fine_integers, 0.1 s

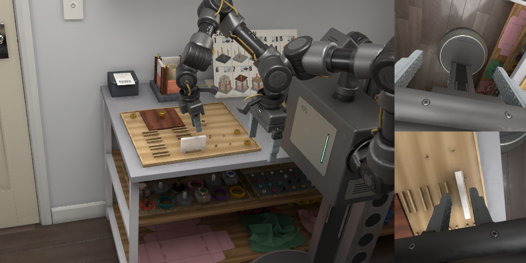R 389 -318 115, -26 -1 -97, -2 100 0, 30. L 370 112 307, 0 0 -100, 0 -100 0, 110. Base. Camera 932 1040 982, -32 -79 -52, -94 33 8
38863,-31809,11542,229,-28774,98,2979,36989,11222,30729,31407,13,-1,11000,0,0,0

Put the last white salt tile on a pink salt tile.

38884,-31803,11137,211,-28778,74,2979,37024,11220,30711,31406,14,-4,11000,18,4,1
